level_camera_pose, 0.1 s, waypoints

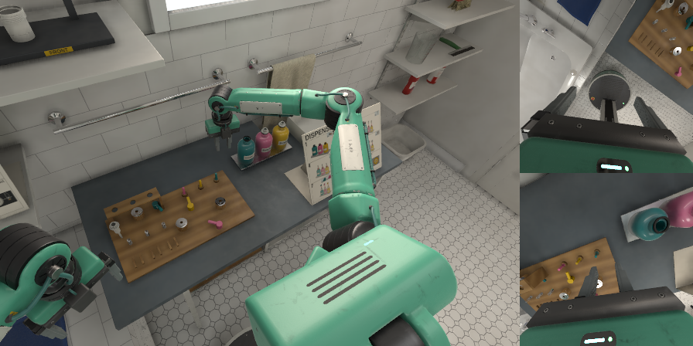R -74 767 742, 0 100 0, 92 0 39, 33. L -270 585 145, 0 100 0, 54 0 84, 110. Base. Camera 957, 6 78 63, 100 -8 0
R481692436500600500592500539033 L433646286500600500554500584110 B500500500

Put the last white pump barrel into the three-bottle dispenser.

R467692422500600499592500540033 B500501501
